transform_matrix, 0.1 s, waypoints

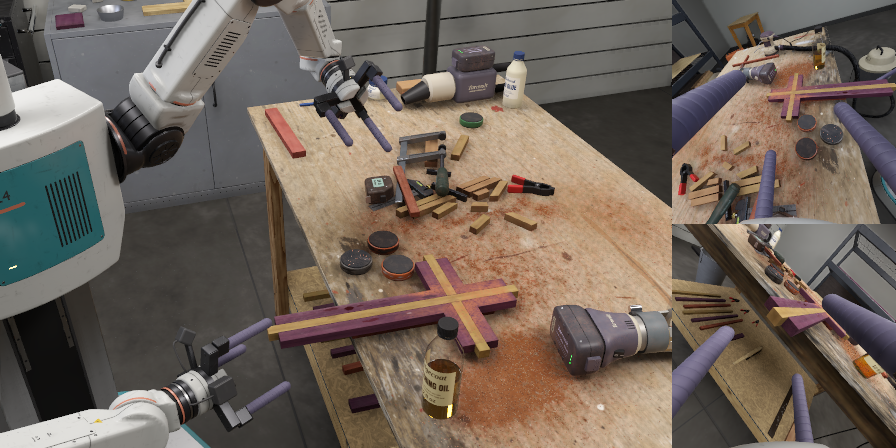R 433 184 16, 0 99 -11, 8 11 99, 116. L 322 599 242, 90 -27 -34, -30 -95 -5, 116. Camera 1119 -342 860, -58 59 -56, 72 69 -1
right matrix: -0.997 0.076 0.000 0.433 0.008 0.109 0.994 0.184 0.075 0.991 -0.109 0.016; gripper: 0.116
left matrix: 0.313 -0.300 0.901 0.322 -0.150 -0.952 -0.265 0.599 0.938 -0.052 -0.344 0.242; gripper: 0.116

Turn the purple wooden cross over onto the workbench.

right matrix: -1.000 0.019 -0.014 0.433 -0.014 0.032 0.999 0.198 0.019 0.999 -0.032 0.016
left matrix: 0.312 -0.301 0.901 0.321 -0.152 -0.952 -0.265 0.599 0.938 -0.054 -0.342 0.243
